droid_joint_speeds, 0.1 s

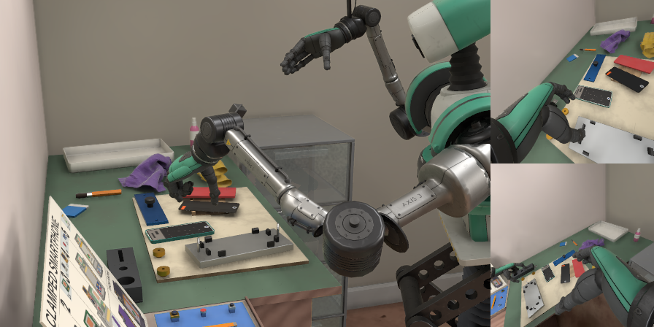R joints 23 64 44 127 94 -93 71, 399 -308 366, 26 73 -63, 93 -36 -4, 96, tips 15 -12 123, 21 106 124, 4 106 125, -13 107 122, -28 104 102. L joints 71 35 -46 93 64 -74 31, 604 75 142, -11 -32 -94, -95 31 0, 65, tips 15 -7 124, 24 -87 126, 6 -87 125, -10 -40 66, -21 -39 59. Torso joints 203. Base. Camera 333 1301 599, 13 -95 -29, -99 -13 0

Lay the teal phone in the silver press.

[0.00, 0.00, 0.00, -0.01, 0.00, 0.00, 0.00, 0.00, 0.000, 0.000, 0.000, 0.000, 0.000, 0.000, 0.000, 0.000, 0.000, 0.000, 0.000, 0.000, 0.000, 0.000, 0.000, 0.06, -0.42, -0.22, -0.63, 0.06, 0.23, -0.94, 0.32, 0.000, 0.000, 0.000, 0.000, 0.000, 0.000, 0.000, 0.000, 0.000, 0.000, 0.000, 0.000, 0.000, 0.000, 0.000, -0.001, 0.000, 0.000, 0.00]
